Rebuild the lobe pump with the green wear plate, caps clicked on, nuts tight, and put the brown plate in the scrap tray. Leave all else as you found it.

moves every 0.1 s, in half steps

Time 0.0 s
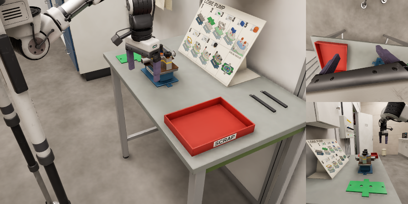C535 R491610448500600500429501570110e452554529

R500500500500500500460
R500490502500500500460e504508500
R500472504500502500460e508518502
R507458518500506502460e502518508
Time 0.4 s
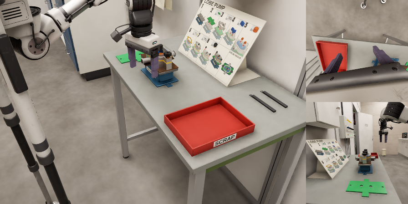C535 R491606449500600500430500571086e453556530

R517452543500514502460
R528462570500520500463
R537482590500526500500e464506540
R542496601500530500500e461510542
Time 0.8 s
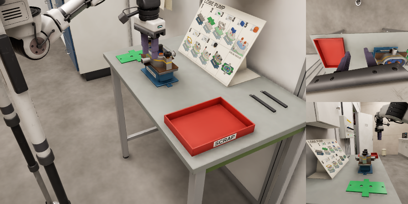C535 R498600465500600499442500582041e448558536

R542498603500532500500
R542498603500532500500
R542500603502532500500
R542500603502530498500e473508522
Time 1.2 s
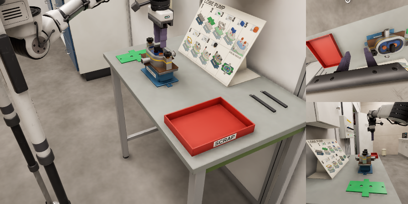C535 R505600484499600499460500592041e441563544

R542498603500530498500e475502519
R538510592500528498500e477498515
R531532576502524500500e481496511
R521544551502516500500e487504509
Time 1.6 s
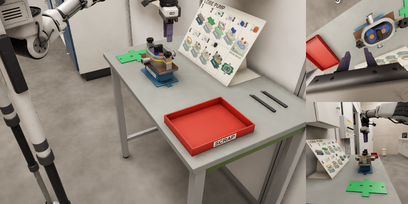C535 R513603504499600500480500598041e437563547

R511544525
R504532506500502498500
R502514500
hold
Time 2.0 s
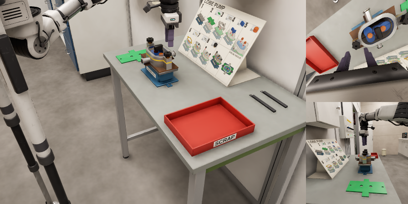C535 R515609507500600500483500599041e436565548

hold
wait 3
R496514500
R494530498500498500500
R492546498
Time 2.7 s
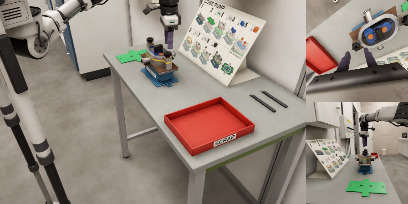C535 R514613507500600500483500598041e435567549

R494554498500498500500
R496546500
R498530500
R500514502
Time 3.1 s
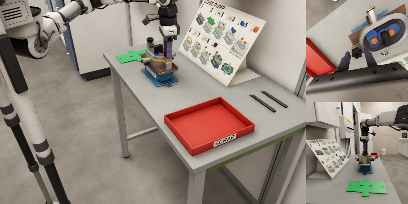C535 R513621507500600500482500598041e435571551

hold
hold
R500500498500500500460
R500500498500500500460
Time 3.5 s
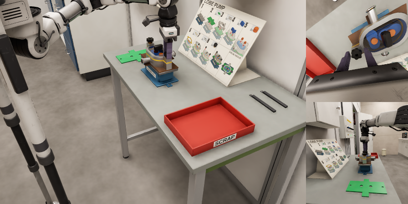C535 R513622507500600500482500598041e435572551

R500500500500500500460
hold
hold
R500500502500500500470
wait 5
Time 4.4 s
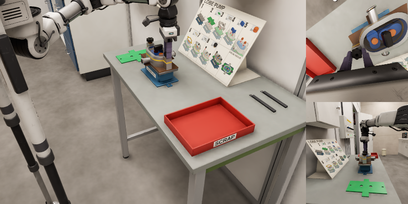C535 R513622506500600500482500598029e435572551

R500500502502452500500
R500498502502404500500
R500498502502384502500
R500498502500384502500
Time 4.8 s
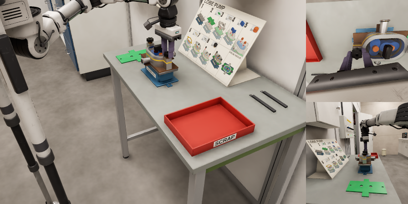C535 R513622506500600500433500574029e434569550

R500498502502384500500
R500498502502384500500
R500498502502382500500
R500498502502384502500
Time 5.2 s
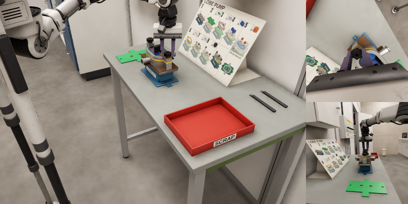C535 R513622507500600500400500508029e433564549

R500496502500384502500
R500496502500384502500e498480494
R500496502500384502500e504500498
R500496502500384502500
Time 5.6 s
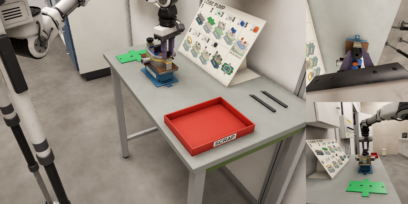C535 R513622506500600500429500429029e433561548

R500496502500384502500e500496498
R500496502500384502500e502504500
R500496502500382502500
R500496502500382500500e502498498
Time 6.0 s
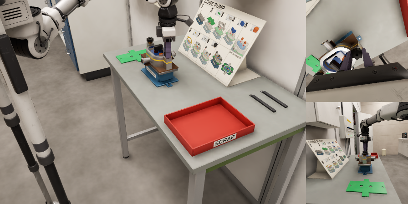C535 R513622506500600500518500402029e433560548

R500494502502384500500e502508502
R500494502502384500500
R500494502500384500500e502498498
R500494502500384500500e502502500
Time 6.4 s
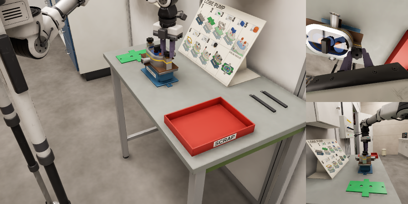C535 R513622506500600500581500441029e433560548

R500494502502384502500e502494496
R500494502500384502500e502504500
R500494502500384502500
R500494502502392502500e500484494
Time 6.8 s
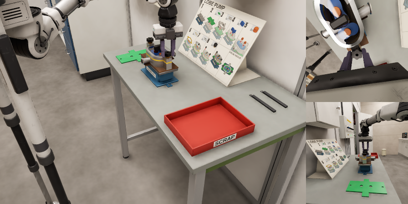C535 R513622506500600500594500533029e433560548

R500494502502430502500
hold
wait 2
R500494502500500500510
hold
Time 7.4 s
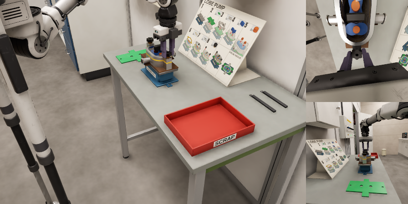C535 R513622506500600500580500560029e433559548

hold
hold
hold
R500498500
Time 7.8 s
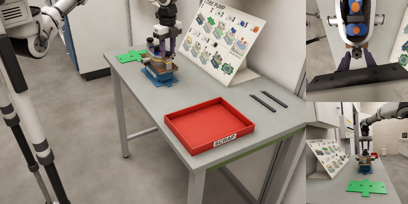C535 R513621507500600500580500560039e432558548

R500500500500528502500
R500500500500574500500
R500500500500606500500
R500502500500616500500
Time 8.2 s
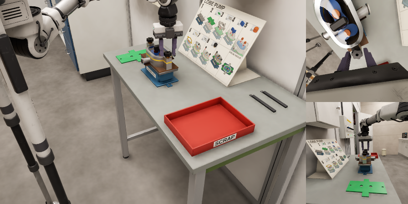C535 R513621507500600500598500519039e433561549

R500500498500618500500
R500500500500618500500
R500500500500618500500
R500502500500616500500
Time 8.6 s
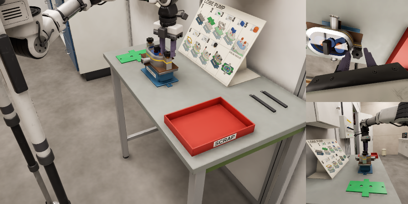C535 R513621507500600500570500429039e434566550

R500502500500616500500
R500500500500618500500
R498500500500618500500
R500500500500618500500
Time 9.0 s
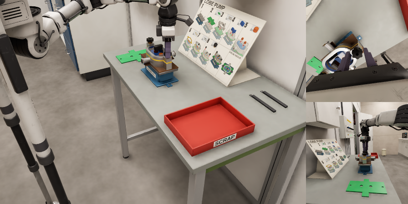C535 R513622507500600500501500400039e435571550

R500502500498618500500
R500502500498618502500
R500500500500618500500
R500500500500618500500e506522500
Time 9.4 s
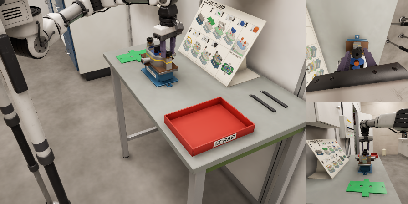C535 R513622507500600500424500435039e435574551

R500502500500616500500
R500502500500616500500
R500500500500618500500
R500500498500618500500e496484500
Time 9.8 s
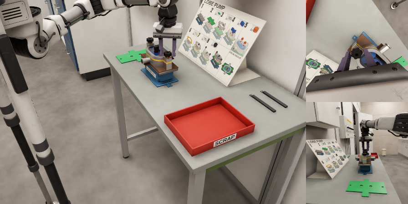C535 R513622507500600500401500516039e436578551

R500500498500618500500
R498500500500618500500
R500500500498618500500
R500502502500618500500
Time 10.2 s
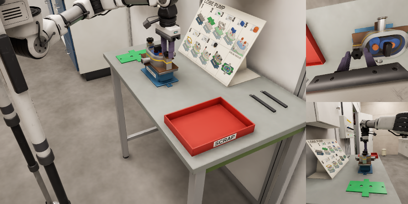C535 R513622507500600500459500591039e436578551

R500500500500592500460
R500500500500544500500
hold
hold
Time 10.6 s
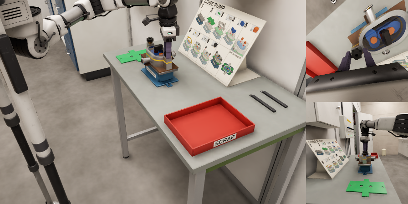C535 R513622506500600500488500599031e436579551

R500500500500500500500
hold
R500500500502474500500
R500500500502428500500
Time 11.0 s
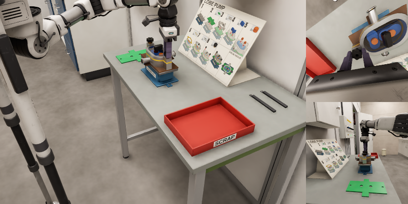C535 R513622506500600500474500597029e436579551

R500498502500394502500
R500498502500384502500
R500498502502382500500
R500498502502382500500
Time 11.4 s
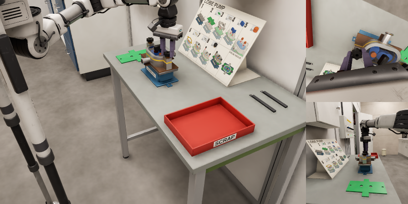C535 R513622506500600500410500544029e435575551

R500498502502382502500
R500498502502382502500
R500498502502382502500
R498498502502382502500e500484496
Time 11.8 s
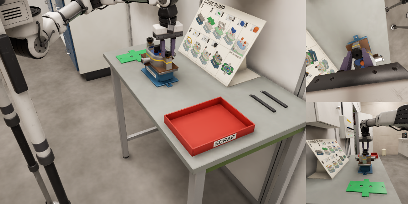C535 R513622506500600500405500470029e435571551

R498496502500382502500
R498496502500382502500
R498496502500382502500
R498496502500382502500
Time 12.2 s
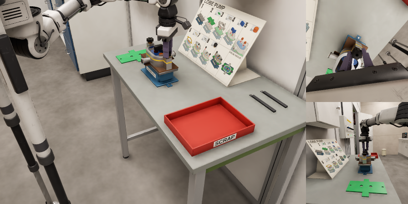C535 R513622506501600500472500404029e434567550

R498496502500382502500
R498496502500382502500
R498496500500382502500
R498496500500382502500e498476492
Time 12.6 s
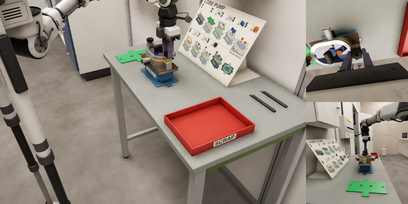C535 R513622507500600500556500417029e433561548

R498494500500382502500e498492498
R498494500500382500500e500504502
R498494500500382500500
R498494500500382500500e502498498
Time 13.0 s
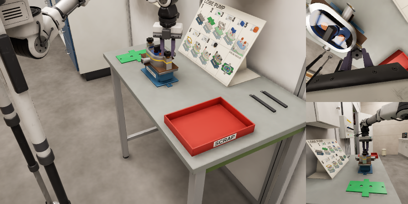C535 R513622507500600500599500490029e433560548

R500494500500382500500e502504500
R500494500500384500500
R500494500500410500510
R500494500500454500500
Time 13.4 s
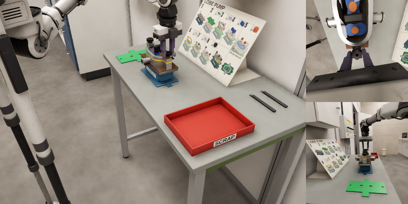C535 R513622507500600500583500555029e433558548

hold
hold
hold
hold
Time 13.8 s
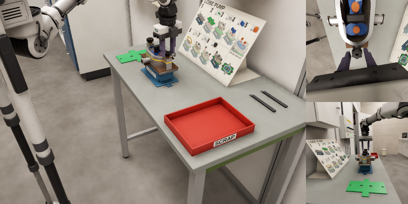C535 R513621507500600500580500560039e433558547

hold
hold
hold
R500500500500548500500
R500500500500596500500
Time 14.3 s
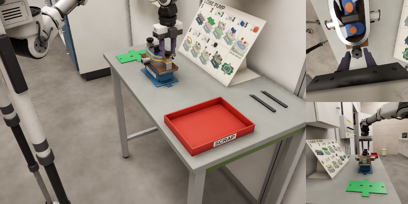C535 R513621506500600500592500539039e433559548

R500502500500616500500
R500502500500618500500
R498500500500618500500
R500500500500618500500
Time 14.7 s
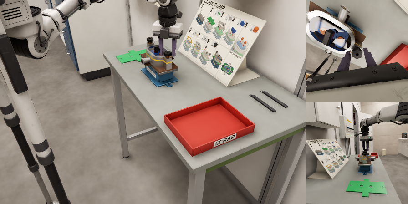C535 R513621506500600500589500455039e434564549

R500502500500618500500
R500502500500618500500
R500500500500618500500e506528504
R500500500500618500500
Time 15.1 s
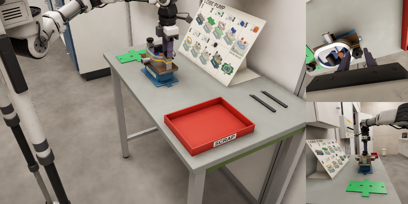C535 R513621506500600500523500403039e434569550

R500502500500616500500
R500500500500616500500
R500500500500618502500
R500500500500618500500
